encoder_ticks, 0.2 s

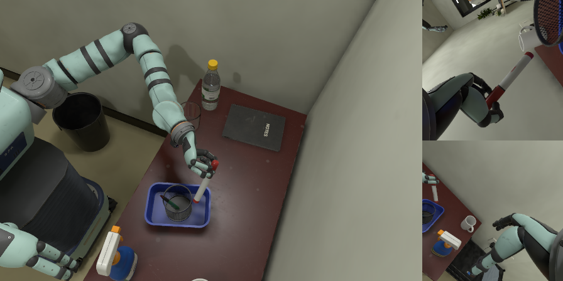R joints 156 63 -73 84 142 -129 101, 564 -131 403, 0 0 -100, 100 0 0, 81, tips 13 -10 103, 18 89 104, 3 90 105. L joints 112 85 -83 109 -11 -21 65, 735 187 211, 95 1 -30, -14 89 -43, 7, tips 14 -25 90, 15 -51 91, 6 -38 53. Torso joints 40. Camera 801 -111 864, -15 49 -86, 93 37 5
3824,2769,1213,3002,3664,575,3203,81,13,-10,103,18,89,104,3,90,105,3325,3015,1103,3290,1923,1804,2783,7,14,-25,90,15,-51,91,6,-38,53,40

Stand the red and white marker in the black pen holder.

3824,2768,1213,3002,3664,575,3203,81,13,-10,103,18,89,104,3,90,105,3269,3029,1172,3302,1799,1893,2775,0,15,-28,88,15,-47,90,6,-38,53,40
